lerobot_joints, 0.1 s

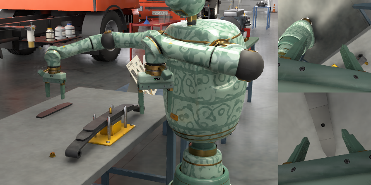R joints 96 66 -105 58 -109 90 -74, 497 -589 76, 0 -1 -100, 63 -78 1, 77. L joints 109 65 -88 121 142 -120 -11, 407 291 228, -1 -1 -100, 95 -31 -1, 79. Torso joints 306. Base. Camera 1042 1431 619, -44 -86 -25, -89 45 0
{"right_j1.pos": 96.4, "right_j2.pos": 66.2, "right_j3.pos": -104.6, "right_j4.pos": 58.2, "right_j5.pos": -108.7, "right_j6.pos": 89.8, "right_j7.pos": -74.3, "right_grip.pos": 70, "left_j1.pos": 109.0, "left_j2.pos": 65.4, "left_j3.pos": -88.4, "left_j4.pos": 120.7, "left_j5.pos": 141.6, "left_j6.pos": -120.5, "left_j7.pos": -10.8, "left_grip.pos": 72, "t1.pos": 305.9, "forward.pos": 0.0, "left.pos": 0.0, "turn_left.pos": 0.0}

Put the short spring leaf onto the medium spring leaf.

{"right_j1.pos": 94.9, "right_j2.pos": 65.4, "right_j3.pos": -104.3, "right_j4.pos": 57.4, "right_j5.pos": -107.9, "right_j6.pos": 88.4, "right_j7.pos": -73.8, "right_grip.pos": 67, "left_j1.pos": 109.0, "left_j2.pos": 65.4, "left_j3.pos": -88.4, "left_j4.pos": 120.7, "left_j5.pos": 141.6, "left_j6.pos": -120.5, "left_j7.pos": -10.8, "left_grip.pos": 72, "t1.pos": 305.8, "forward.pos": 0.0, "left.pos": -0.1, "turn_left.pos": 0.0}
